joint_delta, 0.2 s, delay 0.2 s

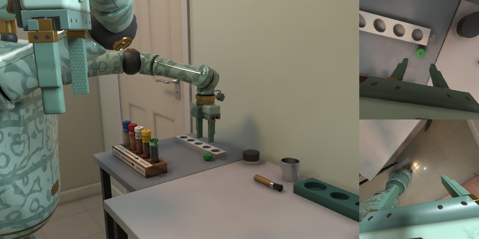R joints 122 -14 64 103 0 149 19, 347 -453 1192, 0 0 -100, 0 -100 0, 110. L joints 103 42 -105 72 126 -95 88, 592 312 890, -3 -1 -100, 50 -87 -1, 56. Torso joints 272. Base. Camera 466 -880 1261, 3 97 -25, 100 -4 -3

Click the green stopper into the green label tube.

R501500501499499500500500 L458476502450466546460500
